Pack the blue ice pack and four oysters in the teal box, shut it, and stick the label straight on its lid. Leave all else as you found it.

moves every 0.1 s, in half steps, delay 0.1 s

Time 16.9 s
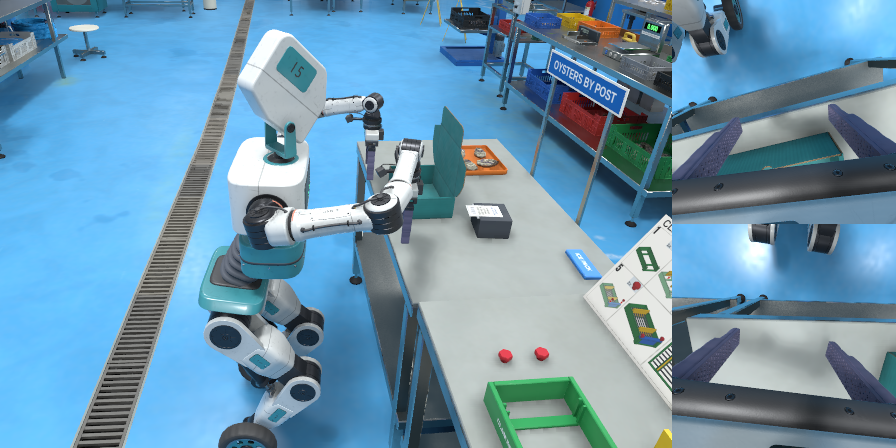C532 R558716593500600500502500600128e534660523 L538719703500600500502500600128e471672731

hold
R500496500 L500496500
R500484500e500484500 L500484500e500484500
R500470500e500468500 L500470500e500468500
R500458500e500458500 L500458500e500458500
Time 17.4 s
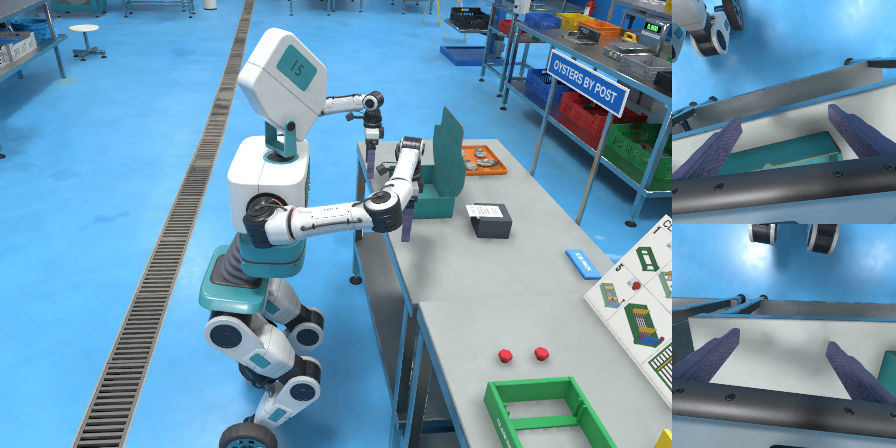C532 R558713593500600500502500600128e534659523 L538716703500600500501500600128e471670731

R500450500e499454502 L500450500e501456498
R500452500e499458502 L500452500e501458498
R500462500e500466500 L500462500e500464500
R500466500e500466500 L500466500e500466500
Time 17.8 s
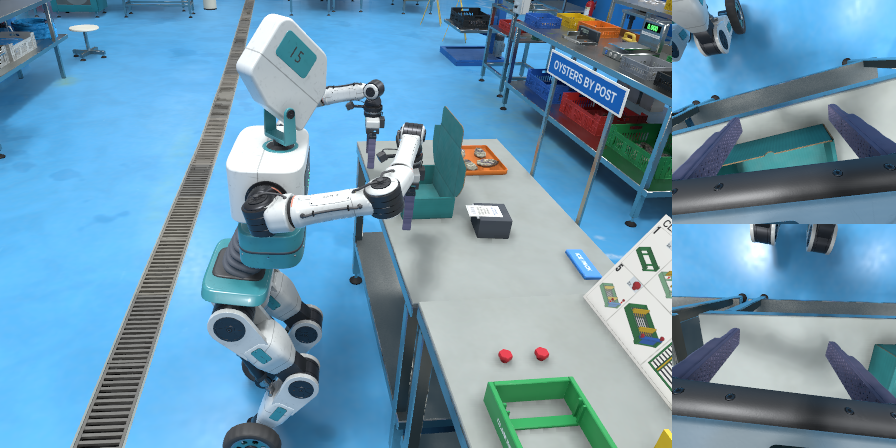C532 R558703593500600500502500600128e534649523 L537706703500600500502500600128e471661730

R500466500e500466500 L500466500e500466500
R500468500e500466500 L500468500e500466500
R500468500e500466500 L500466500e500466500
R500468500e500468500 L500468500e500468500
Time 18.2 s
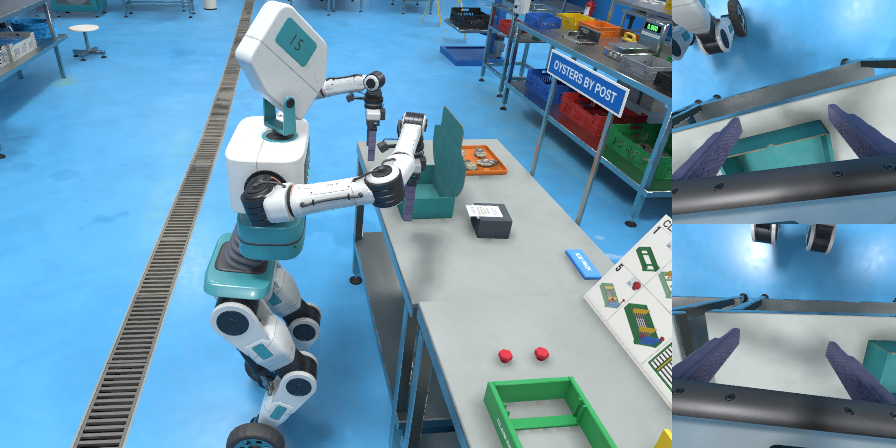C532 R558695593500600500502500600128e534640523 L538697703500600500502500600128e471651730

R500468500e501468498 L500470500e500468500
R500464500e501462498 L500464500e500462500
R500464500e501460498 L500464500e499460502
R500474500e501468498 L500474500e497466500
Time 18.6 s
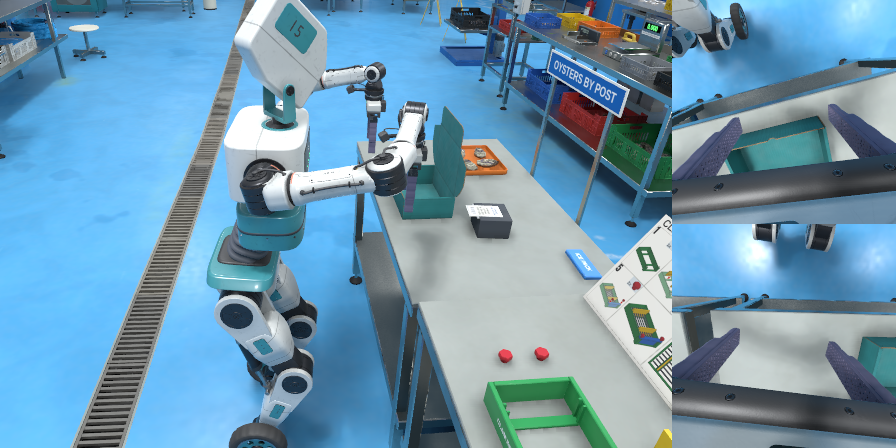C532 R558687593500600500502500600128e534632523 L538690703500600500502500600128e471643731

L500488500
R500498500
L500500500
hold
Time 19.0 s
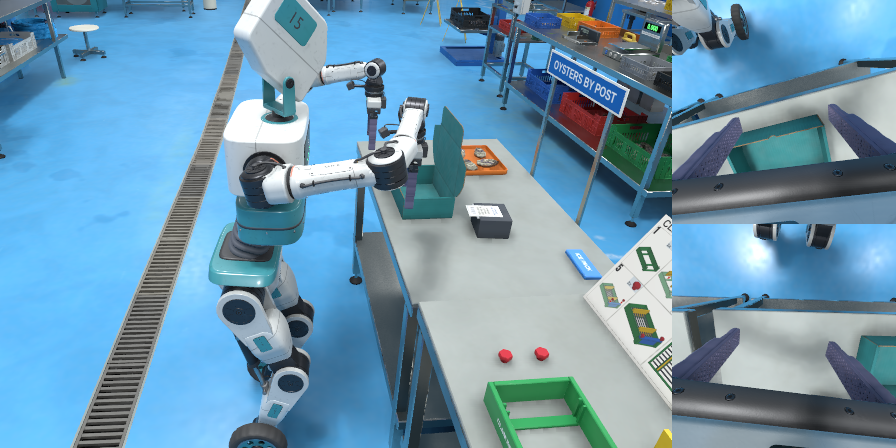C532 R558686593500600500502500600128e534630523 L538688703500600500502500600128e471641731

hold
R502494483502516501500 L525494508509502487500
R503488460505534504500 L554490518519504469500
R506480439508550507500 L581482526528504453500
